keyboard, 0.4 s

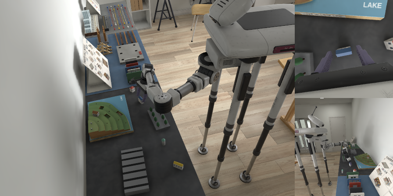R -129 1041 1136, -29 94 -18, -52 0 85, 68. Base. Camera 1084, -5 68 73, 100 8 0

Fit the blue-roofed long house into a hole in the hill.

> d1 f6 x40
